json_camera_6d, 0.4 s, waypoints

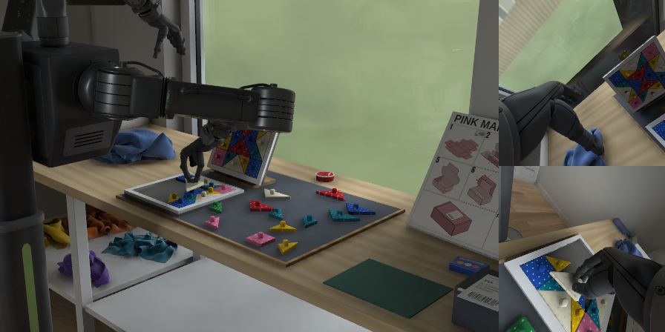R -147 31 1764, 0 96 29, -88 -14 46, 5, tips 13 30 104, 20 46 106, 5 50 105, -9 35 48, -18 35 44. L -227 -322 1929, 0 96 29, -71 21 -68, 81, tips 13 10 103, 18 -89 104, 3 -90 105, -11 -90 102, -24 -88 86. Base. Camera 624, 0 -96 -29
{"right": {"position": [-0.147, 0.031, 1.764], "rotation": [-0.479, 0.258, -0.839, -0.878, -0.141, 0.458], "gripper": 0.005, "thumb": [0.013, 0.030, 0.104], "index": [0.020, 0.046, 0.106], "middle": [0.005, 0.050, 0.105], "ring": [-0.009, 0.035, 0.048], "little": [-0.018, 0.035, 0.044]}, "left": {"position": [-0.227, -0.322, 1.929], "rotation": [0.707, 0.208, -0.676, -0.707, 0.207, -0.676], "gripper": 0.081, "thumb": [0.013, 0.010, 0.103], "index": [0.018, -0.089, 0.104], "middle": [0.003, -0.090, 0.105], "ring": [-0.011, -0.090, 0.102], "little": [-0.024, -0.088, 0.086]}, "base": [0.000, 0.000, 0.000]}

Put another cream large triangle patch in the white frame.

{"right": {"position": [-0.215, 0.031, 1.765], "rotation": [0.014, 0.295, -0.956, -1.000, 0.000, -0.014], "gripper": 0.000, "thumb": [0.014, 0.037, 0.102], "index": [0.019, 0.042, 0.104], "middle": [0.005, 0.047, 0.104], "ring": [-0.009, 0.035, 0.048], "little": [-0.017, 0.034, 0.044]}, "left": {"position": [-0.227, -0.322, 1.929], "rotation": [0.707, 0.208, -0.676, -0.707, 0.208, -0.676], "gripper": 0.081, "thumb": [0.013, 0.010, 0.103], "index": [0.018, -0.089, 0.104], "middle": [0.003, -0.090, 0.105], "ring": [-0.011, -0.090, 0.102], "little": [-0.024, -0.088, 0.086]}, "base": [0.000, 0.000, 0.000]}
